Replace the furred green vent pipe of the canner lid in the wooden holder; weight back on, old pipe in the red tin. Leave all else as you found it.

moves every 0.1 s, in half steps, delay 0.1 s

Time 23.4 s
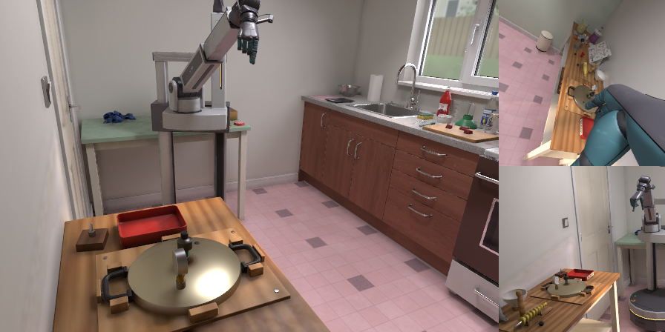C520 R502516571500600500505500400065t515490622i516603619m506537587r491531579l482532571e485480616

R498470500e500466500
R500476498e500472500
R500484498e502482498
R498492498
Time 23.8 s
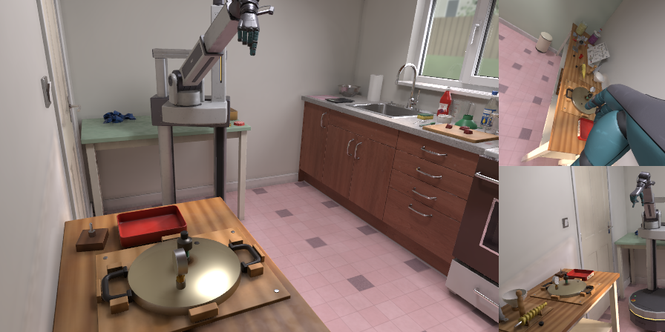C520 R502508571500600500505500400065t515490622i516603619m506537587r491531579l482532571e485472616

hold
hold
hold
hold
B501501499
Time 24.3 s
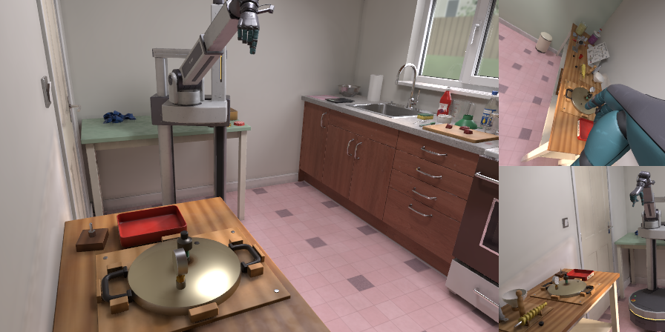C520 R502508571500600500505500400065t515490622i516603619m506537587r491531579l482532571e485471616

B502504498
B504508496
B505513495
B507516493
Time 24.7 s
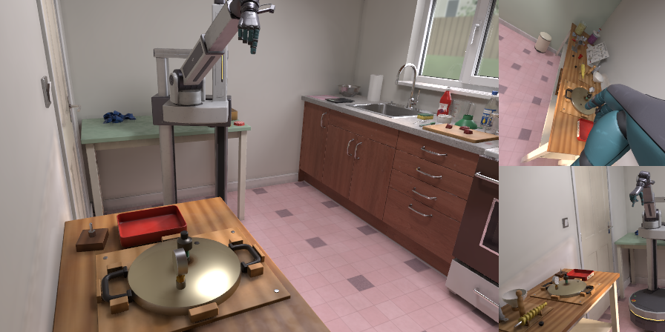C520 R503508569500600500504500400065t515490622i516603619m506537587r491531579l482532571e486471615

B509519491
B511523489
B512526488
B514530487
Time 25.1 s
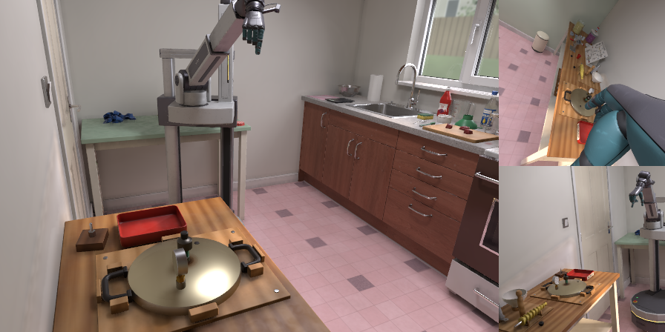C520 R508508563500600500501500400065t515490622i516603619m506537587r491531579l482532571e492471609

B516533485
B517536483
B518539482
B520542480
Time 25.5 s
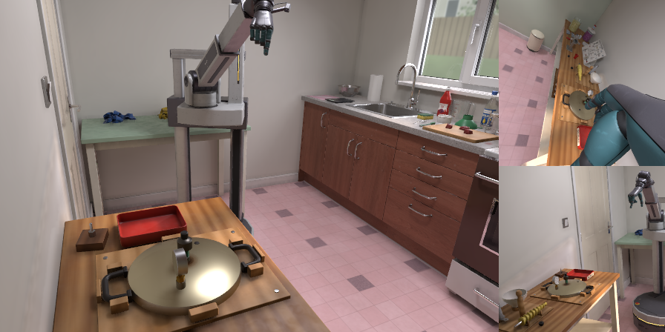C520 R514508552500600500496500400065t515490622i516603619m506537587r491531579l482532571e500471600

B522545479
B523548478
B524551477
B526553475
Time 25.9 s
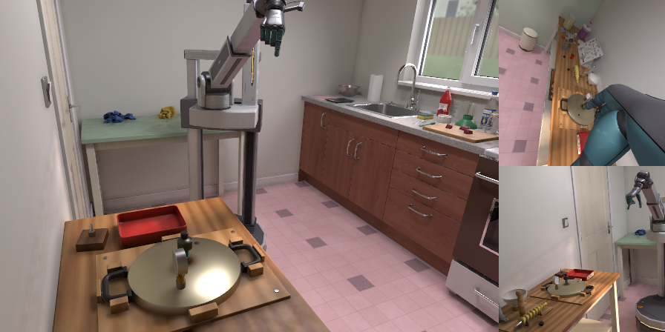C520 R523507537500600500490500401065t515490622i516603619m506537587r491531579l482532571e512471586

B527555474
B528557473
B528559473
B529561472
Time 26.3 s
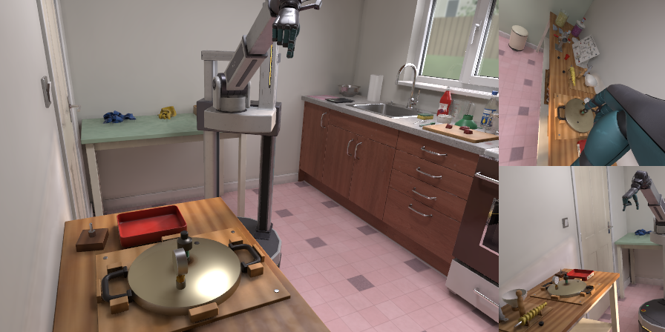C520 R532507518500600500482500402065t515490622i516603619m506537587r491531579l482532571e524471568

B530562471
B531563470
B532565470
B533566469
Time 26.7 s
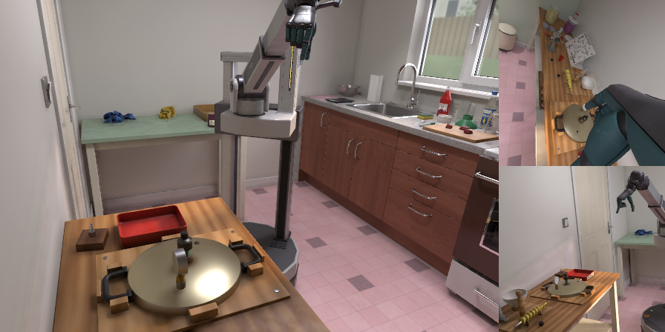C520 R540507496500600500473500404065t515490622i516603619m506537587r491531579l482532571e537471546

B533566469
B533567469
B533568469
B533568468
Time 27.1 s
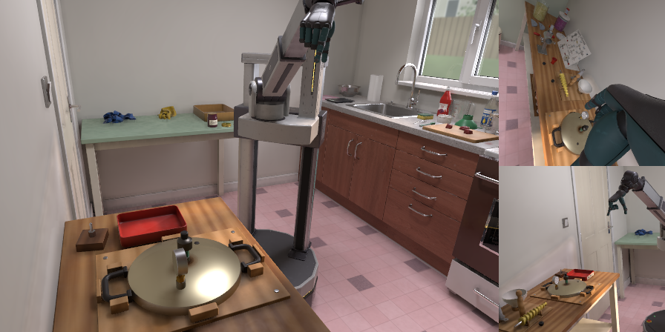C520 R547508471500600500464500407065t515490622i516603619m506537587r491531579l482532571e548471522

B533568468
B532567469
B532567469
B533566469
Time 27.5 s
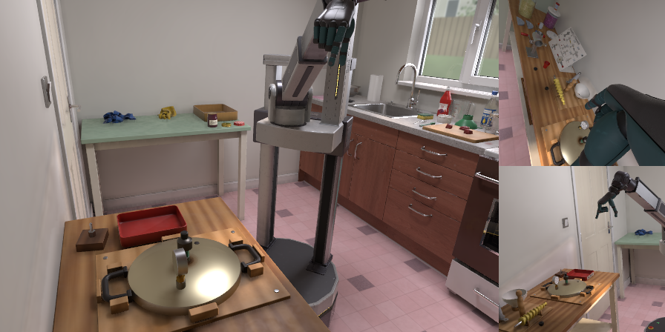C520 R551508445500600500455500411065t515490622i516603619m506537587r491531579l482532571e557471496

B532565470
B531564470
B531563470
B530562471
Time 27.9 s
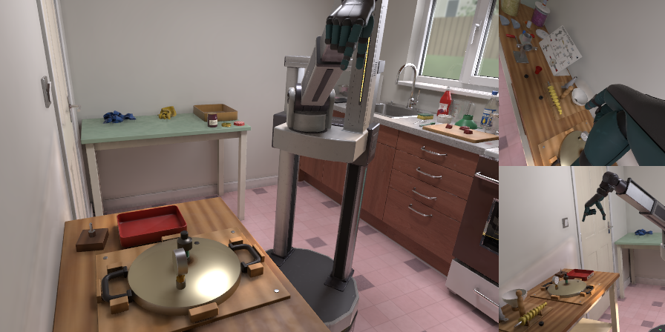C520 R553507421500600500447500415065t515490622i516603619m506537587r491531579l482532571e564471471

B529560472
R499502501 B528558473
B528556474
B527555475
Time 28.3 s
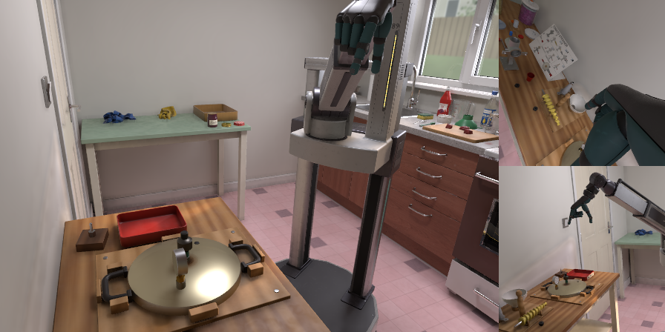C520 R552508398500600500440500420065t515490622i516603619m506537587r491531579l482532571e568471447

B525552476
B523550477
B522547478
B521544479
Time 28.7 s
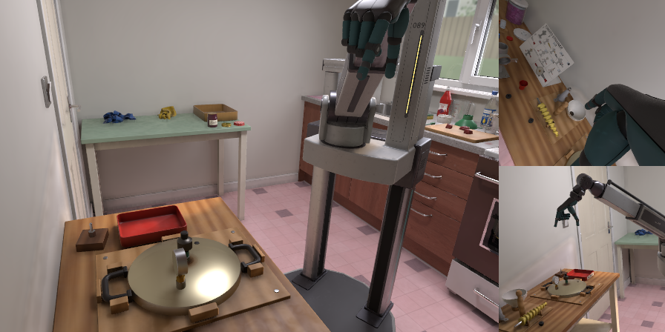C520 R551508381500600500435500424065t515490622i516603619m506537587r491531579l482532571e569471425

B520541481
B518538483
B517535484
B515532485
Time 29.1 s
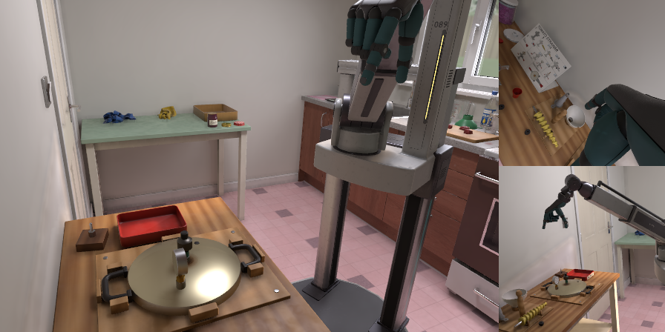C520 R548508364500600500430500428065t515490622i516603619m506537587r491531579l482532571e569471409

B513529487
B512525488
B510521490
B508518492
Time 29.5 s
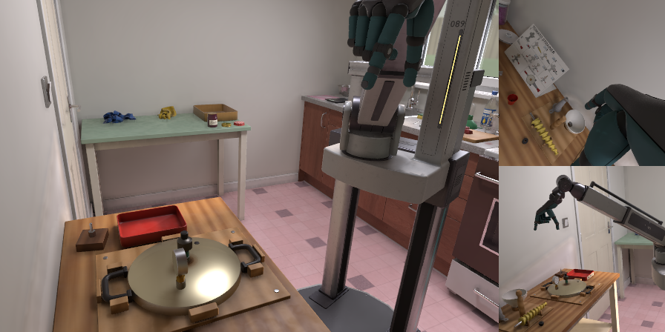C520 R546508354500600500427500431065t515490622i516603619m506537587r491531579l482532571e569471397

B507514494
B505510495
B503507497
hold
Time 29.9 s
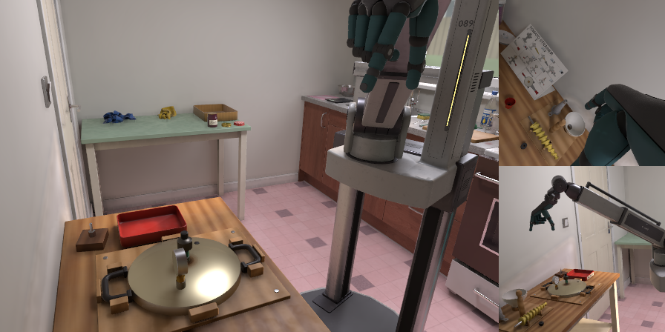C520 R544508349500600500426500432065t515490622i516603619m506537587r491531579l482532571e568471391

hold
hold
R483516514500510500500t500503500i500498501
R468532528500520500500t500506500i500495502
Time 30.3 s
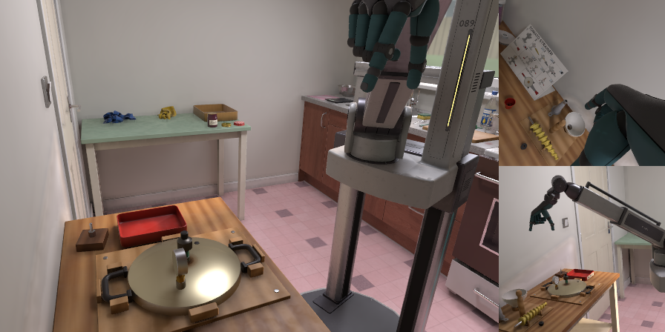C520 R544508349500600500426500433065t515490622i516603619m506537587r491531579l482532571e568471390

R451548544500526500500t500509500i500492502
R439558553500530500500t500511500i499490503
R433564559500534500500t500511500i499490502
R433566559500538500500t500512500
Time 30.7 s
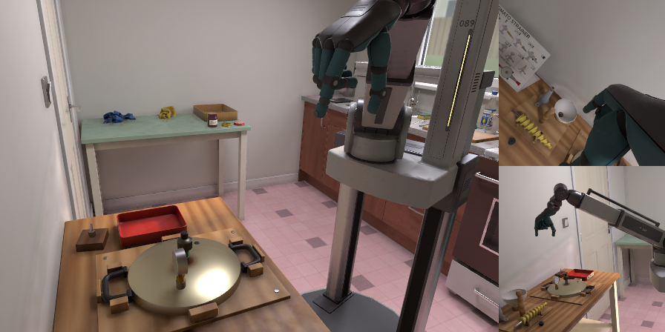C520 R533519359500600499413500450050t515501622i515594621m506537587r491531579l482532571e564480396

R435564560500540500500t500511500i500493501
R435564560502542501500t500508500i500491501
R433564559502544501500t500506500i500489501
R434564557502546501500t500504500i500489501
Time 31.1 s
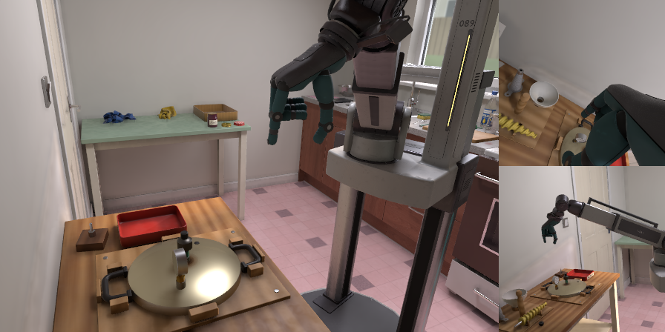C520 R519533372500600499402500479033t515513622i515584623m506537587r491531579l482532571e556492402

R434564557502546501500t500504500i500489500
R433564559502546501500t500505500
R433566559500548500500t500506500
R434566557500548500500t500501500i500498500
